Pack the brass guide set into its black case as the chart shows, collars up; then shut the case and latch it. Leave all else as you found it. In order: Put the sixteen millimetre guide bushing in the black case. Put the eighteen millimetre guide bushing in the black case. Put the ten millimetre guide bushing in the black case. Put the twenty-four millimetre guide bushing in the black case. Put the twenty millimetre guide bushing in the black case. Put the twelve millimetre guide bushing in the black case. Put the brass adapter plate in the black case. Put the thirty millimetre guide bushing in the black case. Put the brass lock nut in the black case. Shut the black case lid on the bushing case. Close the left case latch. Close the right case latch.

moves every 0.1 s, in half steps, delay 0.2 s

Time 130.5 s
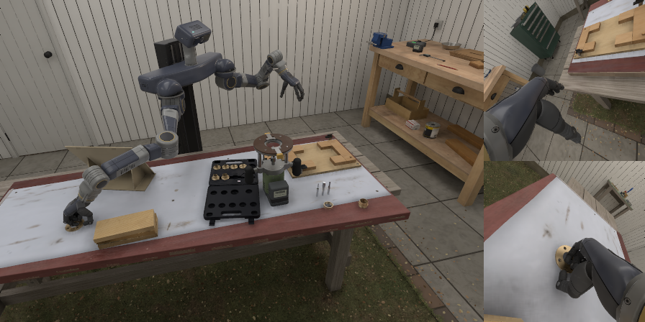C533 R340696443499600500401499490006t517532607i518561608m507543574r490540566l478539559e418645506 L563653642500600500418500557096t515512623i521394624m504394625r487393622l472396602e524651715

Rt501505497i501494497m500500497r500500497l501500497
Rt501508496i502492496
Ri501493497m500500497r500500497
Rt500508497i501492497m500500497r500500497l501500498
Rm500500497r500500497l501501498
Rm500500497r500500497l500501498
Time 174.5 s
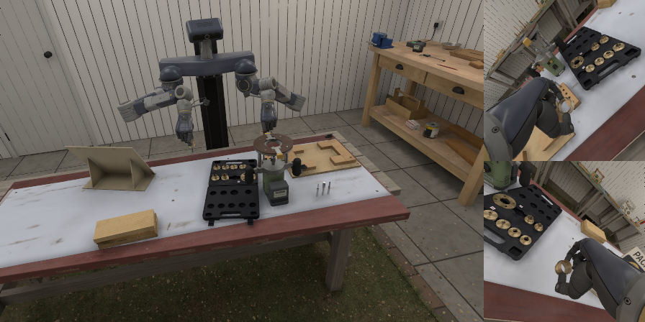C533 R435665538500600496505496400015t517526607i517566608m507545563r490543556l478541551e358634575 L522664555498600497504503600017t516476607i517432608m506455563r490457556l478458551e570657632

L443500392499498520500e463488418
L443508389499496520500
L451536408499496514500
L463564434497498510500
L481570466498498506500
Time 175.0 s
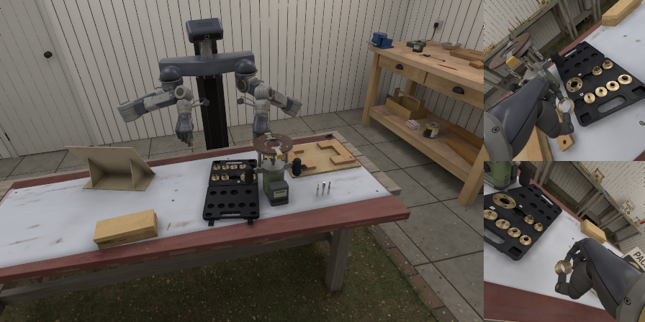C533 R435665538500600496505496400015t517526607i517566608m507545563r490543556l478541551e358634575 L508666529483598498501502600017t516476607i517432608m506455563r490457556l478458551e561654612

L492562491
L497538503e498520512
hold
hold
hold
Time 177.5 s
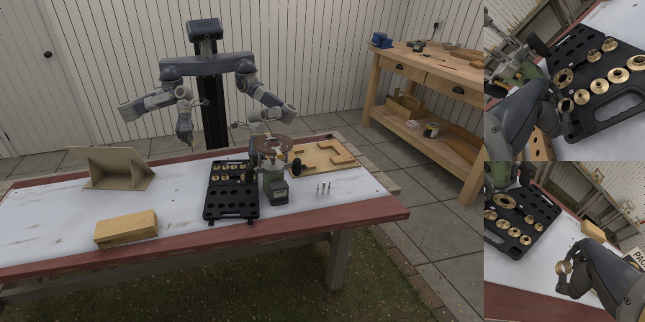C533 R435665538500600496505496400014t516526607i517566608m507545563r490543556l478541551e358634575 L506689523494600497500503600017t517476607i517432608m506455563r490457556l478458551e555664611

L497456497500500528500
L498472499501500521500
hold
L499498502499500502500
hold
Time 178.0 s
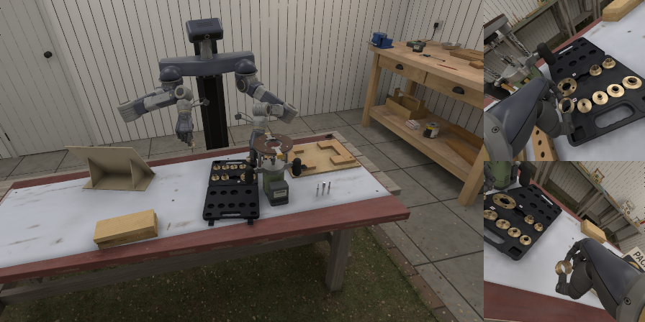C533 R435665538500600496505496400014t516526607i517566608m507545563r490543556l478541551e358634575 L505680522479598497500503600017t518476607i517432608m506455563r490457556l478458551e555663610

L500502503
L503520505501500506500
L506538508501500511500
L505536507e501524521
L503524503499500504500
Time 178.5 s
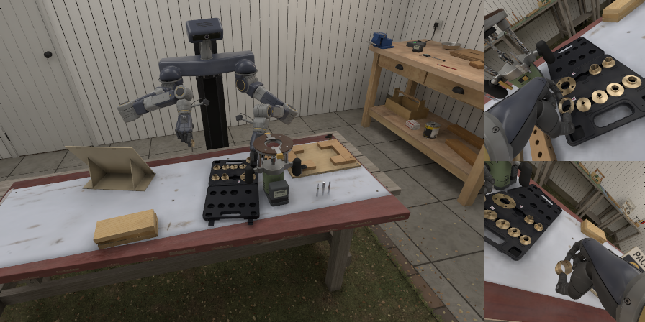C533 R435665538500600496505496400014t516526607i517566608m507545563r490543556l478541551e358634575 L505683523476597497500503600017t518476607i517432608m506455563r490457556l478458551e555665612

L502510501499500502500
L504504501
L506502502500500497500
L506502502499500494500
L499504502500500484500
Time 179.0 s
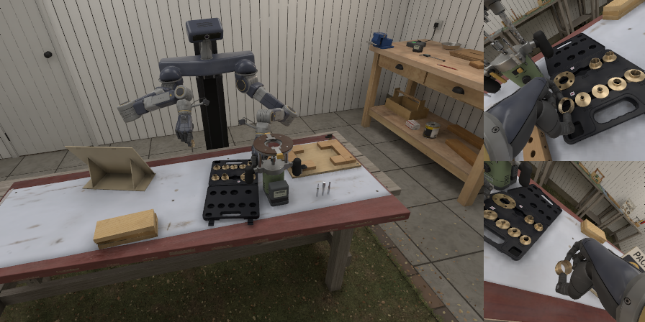C533 R435665538500600496505496400014t516526607i517566608m507545563r490543556l478541551e358634575 L506688523474596497500503600017t518476607i517432608m506455563r490457556l478458551e555669615

L493504502500500474500
L493504502499500473500
L493506502499500479500
L496506502500500487500
L496506502
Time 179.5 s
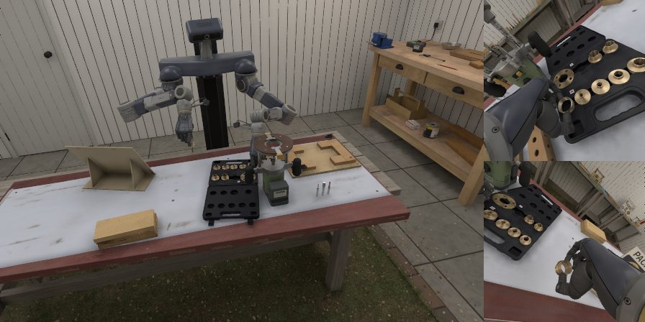C533 R435665538500600496505496400014t516526607i517566608m507545563r490543556l478541551e358634575 L506689523492600496500504600017t518476606i517432608m506455563r490457556l478458551e555665611

Lt499492498i502511496
hold
hold
L499502502
L502498501
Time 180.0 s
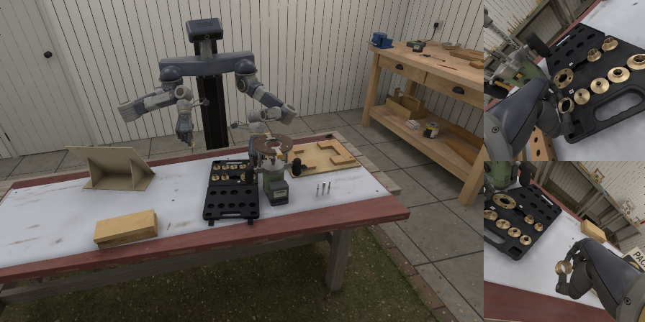C533 R435665538500600496505496400014t516526607i517566608m507545563r490543556l478541551e358634575 L506689523495600496501504600017t517476606i517432608m506455563r490457556l478458551e555665611

L503498500
L504500498
Rt501508497 L503502500
L500504503
L500504503
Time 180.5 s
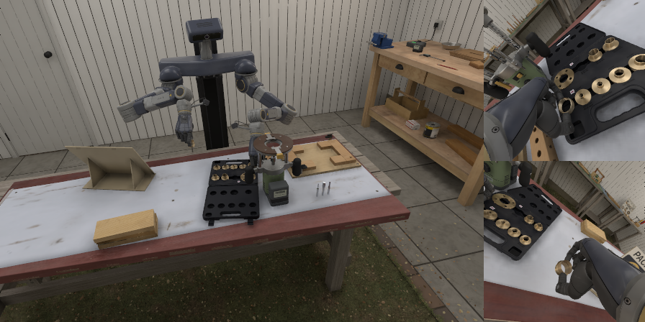C533 R435665538500600496505496400015t516526607i517566608m507545563r490543556l478541551e358634575 L507689522495600496501504600017t517476607i517432608m506455563r490457556l478458551e555665610

L499506502
hold
L500506503
hold
hold
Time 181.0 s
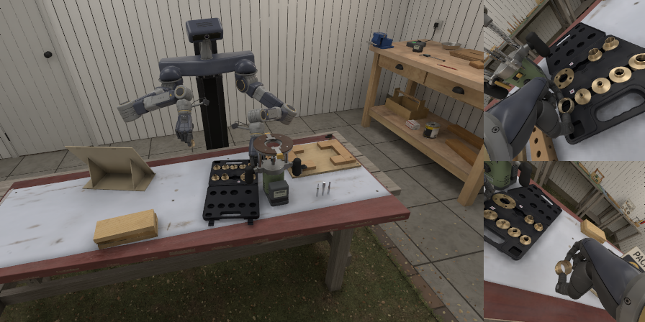C533 R435665538500600496505496400015t516526607i517566608m507545563r490543556l478541551e358634575 L507690522495600496501504600017t516476607i517432608m506455563r490457556l478458551e554665611

L500504503t500494498i501508497
L499502502t500498499i500503499
L499500502t500501500i500499500
Lt500503500i500498500
L500498503t500504500i500497500
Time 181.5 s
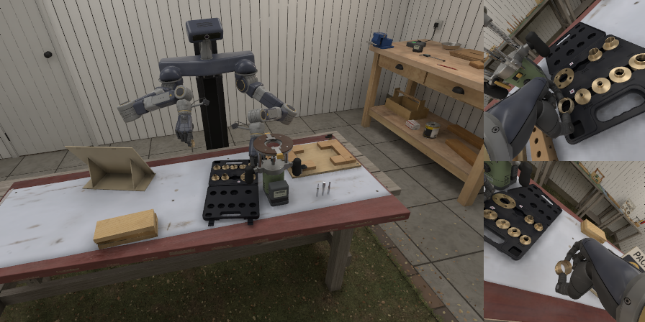C533 R435665538500600496505496400015t516526607i517566608m507545563r490543556l478541551e358634575 L507690522495600497501503600018t516476607i517431608m506455563r490457556l478458551e554665610

Lt500505501i500496500
Lt497507501i499494500m500501505r500502504l500502504
L499498502t498505500i499495499m500502507r500501504l500501503
Lm500501509r500502507l501502506
Lt501502500m500500506l501500503
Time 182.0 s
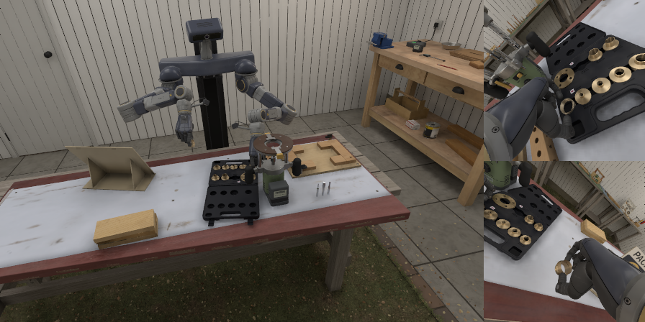C533 R435665538500600496505496400015t516526607i517566608m507545563r490543556l478541551e358634575 L507689522495600496501504600027t515483607i516425608m506456565r490458558l478460553e555665611

Lm500499504r500500504l500500503
Lt502501500r500500502l500500502
R508500496 L501488506r500500502e505486497
R521504486500500497500 L505466509m500500501
R544510471499502494500 L523450529500498500500t500499499r500500502l501500501
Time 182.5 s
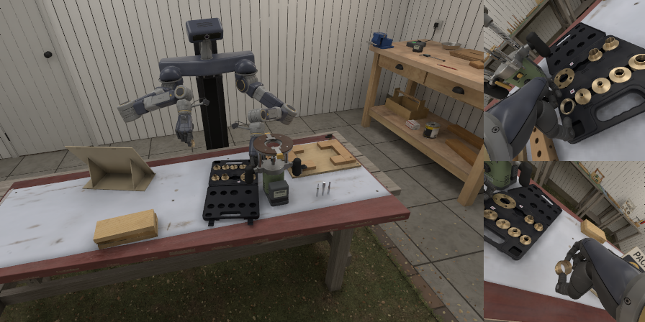C533 R435665538500600496505496400015t516526607i517566608m507545563r490543556l478541551e358634575 L507689522494600497501503600030t516485607i516423607m506456573r490459564l478460558e555665610

R566516453499502492500 L548450565501494498500t500498499
R588520440500502490500 L566460593503490497500
R598522433500504487500e583508467 L573474606504488495500e543506584
R602522428500504487500e590506472 L576482609504488495500e538508593
R602522428499502486500e593510478 L574484609504490495500e531510598
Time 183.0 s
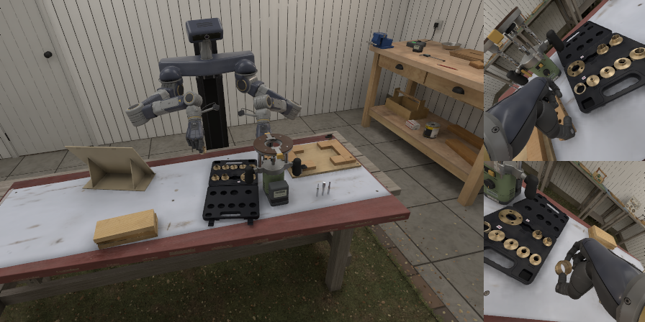C533 R452669526507600497503497400015t516526607i517566608m507545563r490543556l478541551e370637568 L518678538496600497495503600028t516483606i516423607m506456574r490459566l479460559e562662619

R598524430499504486500e592514485 L567484598505490497500e522510590
R593524434497504485500e589514492 L555486581504492498500e511508576
R580522444499502486500e579510498 L535492555504496498500e505504551
R558522460 L514496527501498498500
R533518475
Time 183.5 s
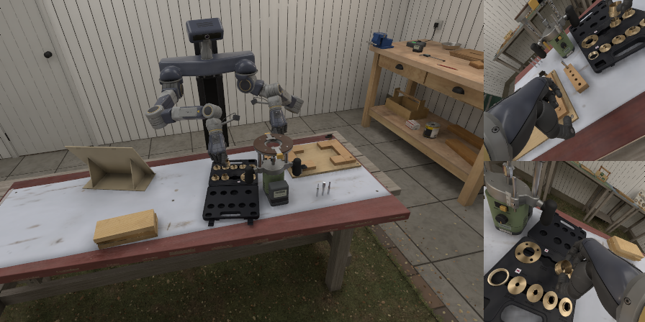C533 R480676507519598497500497400015t516526607i517566608m507545563r490543556l478541551e394639563 L536674563499600499486501599028t516483606i516423607m506456574r490459566l479460559e569665644

R513508490
R501500498
R499498502498502499500t502508497
hold
R497498503
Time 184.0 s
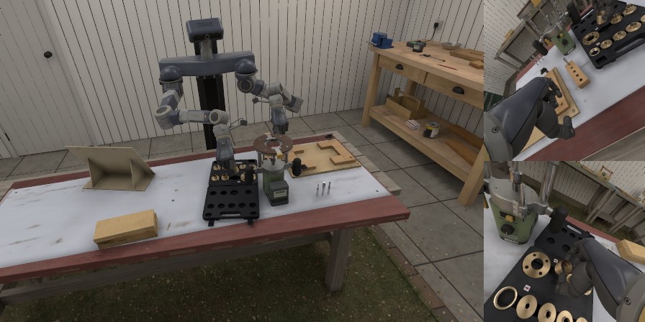C533 R486679502521598497499497400015t516526607i517566608m507545563r490543556l478541551e404640564 L537674564500600500486500599028t516483606i516423607m506456574r490459566l479460559e569665647

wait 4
R497498500
hold
hold
hold
R496516502
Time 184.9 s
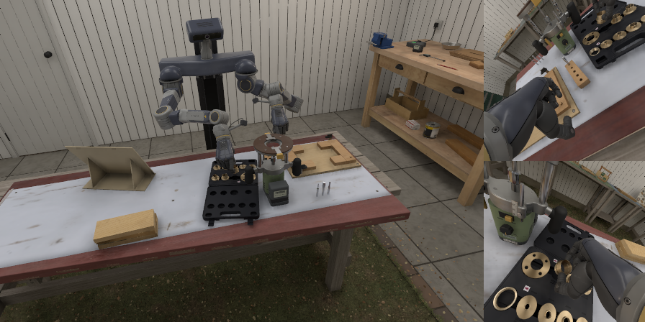C533 R486679502521598496499496400015t518526607i517566608m507545563r490543556l478541551e404640564 L537674564500600500486500599028t516483606i516423607m506456574r490459566l479460559e569665647

R493534502
R493534502
R496522502 L497498500
R496512502t499509496
R493506502
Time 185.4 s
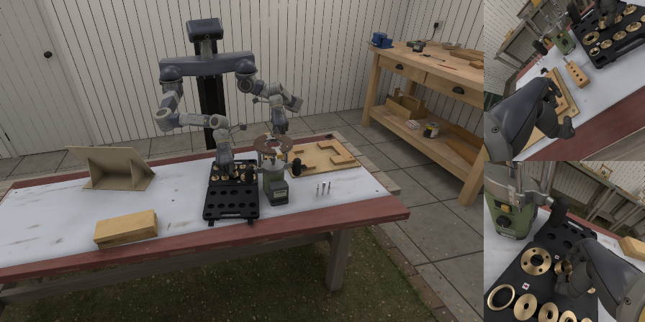C533 R485685502521598496499497400015t518526607i517566608m507545563r490543556l478541551e403643564 L537674564500600500486500599028t516483606i516423607m506456574r490459566l479460559e569665647

R493502502
R493500502500500503500
R499504502500500516500
R506506502500498526500
R507508504499498527500
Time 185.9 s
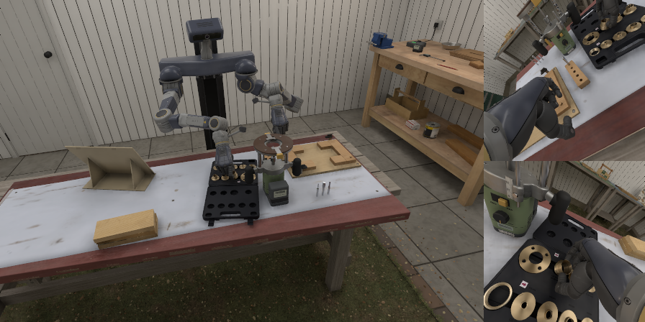C533 R484687502519598496498497400014t517526607i517566608m507545563r490543556l478541551e402644564 L537674564500600500486500599028t516483606i516423607m506456574r490459566l479460559e569665646

R504508501499500520500
R502506501501502511500
hold
hold
hold
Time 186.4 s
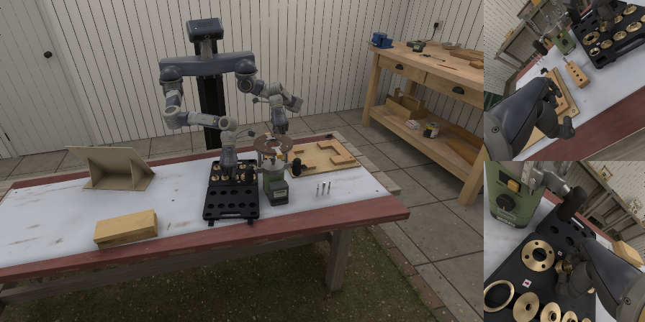C533 R485689502501600497499497400014t516526607i517566608m507545563r490543556l478541551e413641565 L537674564500600500486500599028t516483606i516423607m506456574r490459566l479460559e569665646

Rt501504498i501494498 Lt499507507i499492510
R497498503t499500500i500499500 L499496502t499511515i499487518
R497496503t500498500i500501500 Lt498521517i500480516
R496492502t499497500i500503500e498490499 L496496499501502498500t499518511
R495476506t499496500i499503499 L484500492506510499500t502512503i500491500
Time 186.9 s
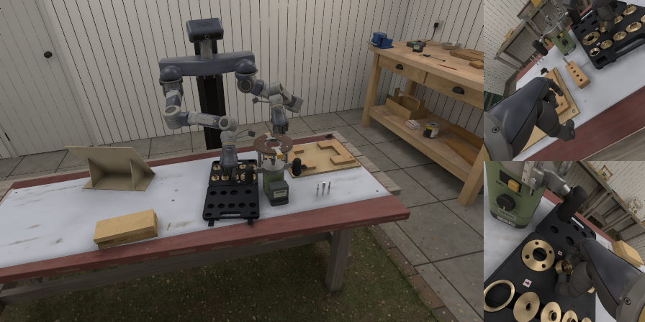C533 R485689502501600497499497400015t517526607i517567609m507545563r490543556l478541551e413641565 L537674564500600500486500599042t516491618i515411622m506456574r490459566l479460559e569665646

R490460512500498500500t499493500i499509499m500499503r500499502l500499501 L470502480510520498500t501505499i500497499
R475458537504488501500t498487507i498515507m500499507r500498506l501497503 L460504473513528497500
R456466560510476503500t499485514i498521517m500498507r500499504l500498505 L456502469515534497500
R440476583513468506500t499478516i499524516m500499507r500497504e406500495 L453500466515536497500t499501500
R430484598516462505500t501481510i500514508m500500505r500499505l500500502e402502500 L451500465514536496500
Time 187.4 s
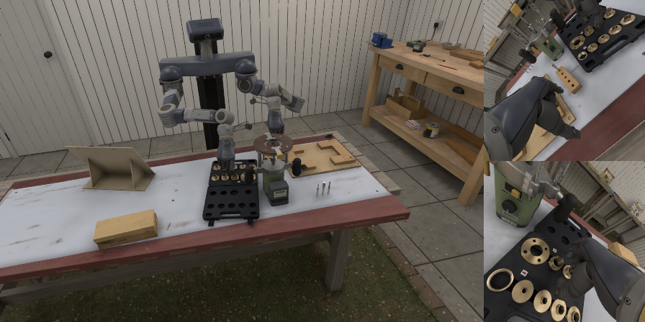C533 R482682508500600499505499400033t515514611i515580613m507544568r490541559l479539553e408638564 L531675560502600508503492600063t516507624i515402626m506456574r490459566l479460559e569661639

R427490606519460505500t502489503i501507500l501500502e400510509 L451502465515536497500
R430492605519460505500t500495500e408512515 L453502466515534497500
R437492593516466505500r500500502l500500502e428508516 L454502468514532496500
R448494579515472504500r500500501l500500502e443510516 L457502470513532497500
R461496561510478503500e457510514 L463500472511528499500
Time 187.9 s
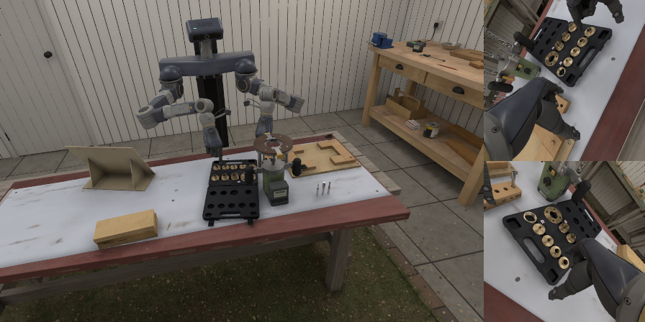C533 R464678534494599512538513409062t515493624i515597626m507543574r490540565l479539557e382639565 L518676550510597521535477591064t515508624i515402626m506456574r490459566l479460559e566653620

R472498544507484504500l500500502e471506510 L471500479510522498500
R485498524506490502500 L482500490504512498500
hold
R499498502 L500498503500500500500
hold
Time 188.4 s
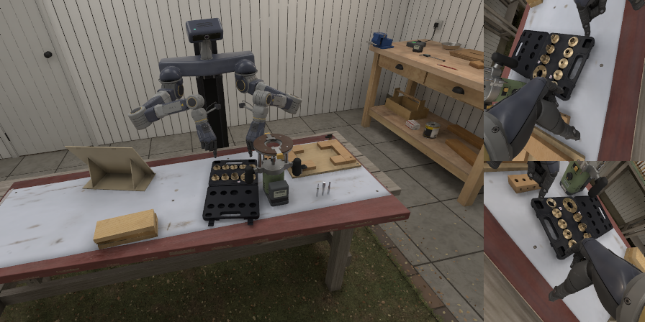C533 R456677546489598518551521417063t515492624i515597626m507543574r490540566l478539560e372641568 L511676545517595526551469580064t515508624i515402626m506456574r490459566l479460559e560649608

hold
hold
hold
R500500503
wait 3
R503514500 L498514499
R507526498 L498530496
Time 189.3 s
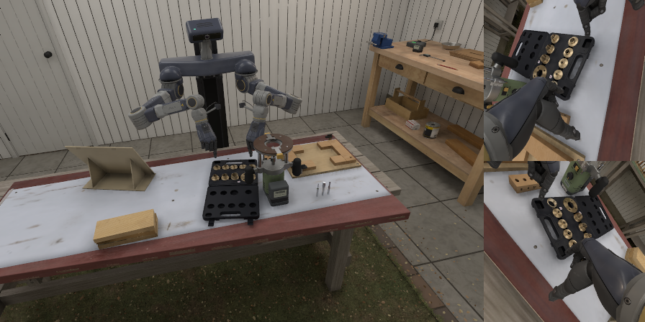C533 R456677546489598518551521417063t515492624i515597626m507543574r490540566l478539560e372641568 L511676545517595526551469580064t515508624i515402626m506456574r490459566l479460559e560649608

R504530498 L498532496
R500528500 L498526499
R499522502 L497520503e502508507
R497514503 L497516503
R492508504 L492508504499498502500
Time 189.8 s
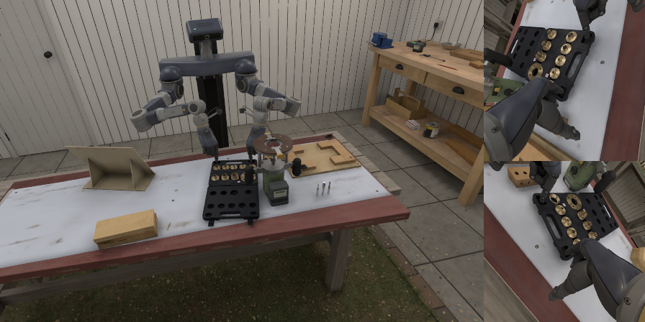C533 R457684545489598518551521417063t515492624i515597626m507543574r490540566l478539560e372645569 L511683544517595527551469580064t515508624i515402626m506456574r490459566l479460559e559652609

R484502507 L485502506
R476498511498498499500 L475498508498498499500
R469498513500496500500 L467498512498496499500
R460498514500496500500i500503499e462502518 L460498517500496500500i500495498
R453498516500496500500i500503499e455502523 L454498522500496500500i500494498
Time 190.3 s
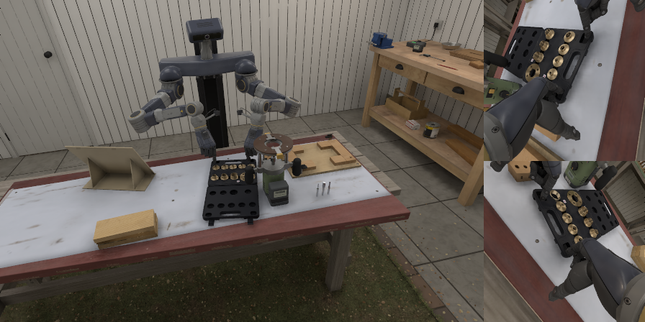C533 R453686547489598517552520417064t515492624i515599626m507543574r490540566l478539560e369647570 L507685545516595526550469581063t515508624i515403626m506456574r490459566l479460559e559654609

R445500517500494500500i500503499e450506529 L444498527500494500500i500493498
R438500519500492500500e444508537 L438498532500492500500i500492497
R434498521500492500500i500502499 L431498534500492500500i501491497
R431498521500492500500 L428498534500494500500i501492497
R431500521502492501500 L431498534500494500500i501492497e473496470
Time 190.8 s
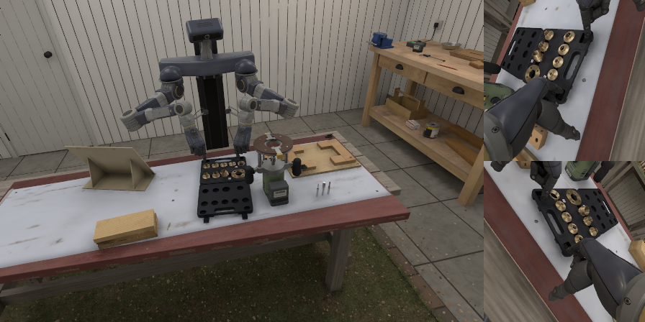C533 R439686551488598516557520420066t515492624i515602625m507543574r490540566l478539560e356648578 L493685552515595527544469584064t515508624i514402626m506456574r490459566l479460559e556654605

R437500521502492501500 L435498532500494500500i501491497e474492471
R445500517500492500500 L443498529502494501500
R453500516500494500500 L450498524500494503500
R463500514502496501500i501502499 L459500518499496502500i502493497
R473500511502496501500i501503498 L470500514500498500500i502493497
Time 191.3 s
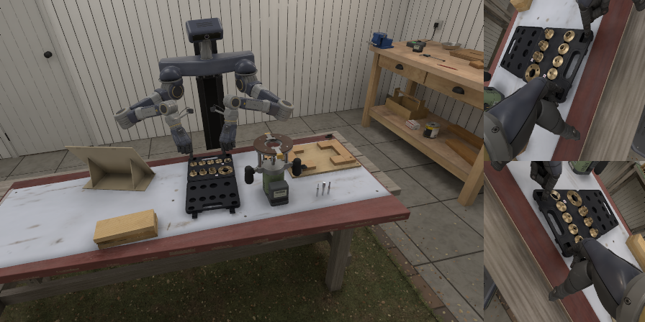C533 R421686555487598515562520424065t515492624i514601625m507543574r490540566l478539560e340652594 L475684561513595529538469587065t515508624i514399625m506456574r490459566l479460559e547654597

R481500508i502504498 L478498511i502493497
R488498506500498500500i502505498 L485498509500500500500i502493496
R497494500i502505498 L496494507499500502500i502492496
R507488498i501506497e502486488 L505488507i502492496
R508478499i501505498 L506478505i501492496
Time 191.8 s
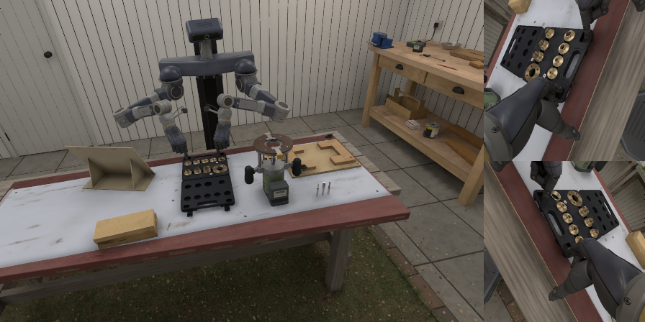C533 R416685557487598516564520426066t515492624i515602625m507543574r490540566l478539560e337653599 L469684563513595529537469588066t515508624i515398625m506456574r490459566l479460559e544654594

R504468501i499501500 L505468504
R502460501i499499500 L503460503i499499499
R502458501 L502458501i499504501
R500472503i500499500 L502474501i499504501
L502490501
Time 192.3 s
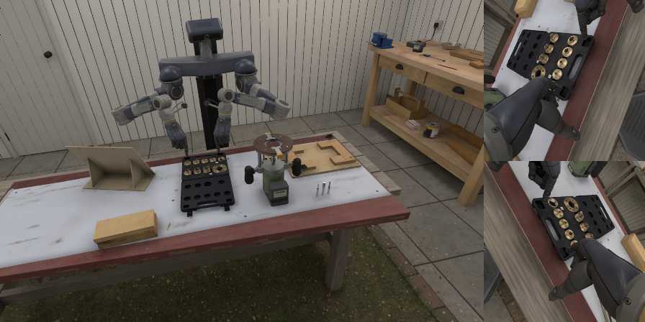C533 R417678556487598515564520426066t515492624i515602625m507543574r490540566l478539560e338648596 L470677564512595528537469588067t515508624i516396624m506456574r490459566l479460559e544651593

hold
Li500497499
hold
L500500503
R501494493 L502496494e501490498
R502486478 L506488479
R502486453501506496500 L515486456496492505500
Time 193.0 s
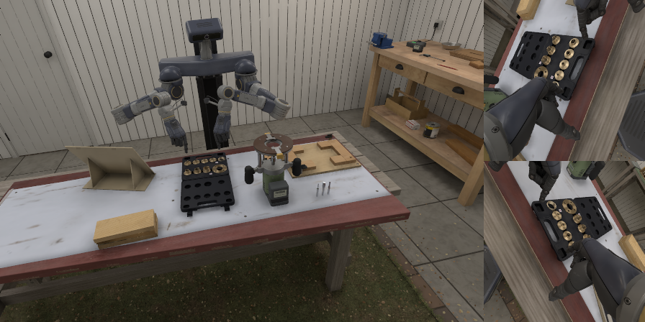C533 R417676557487598516564520426065t515492624i515601625m507543574r490540566l478539560e338646595 L470674564512595528537469588064t515508624i515403626m506456574r490459566l479460559e543649592

R503494427500518487500e511504486 L523494436491482514500
R502502406499526479500e516516487 L531502417489474520500
R503504392499526479500e522518479 L535508400488472521500
R504506384499526479500e532516470 L537510391488472521500
R504508382499526479500e534512468 L538512389487472523500
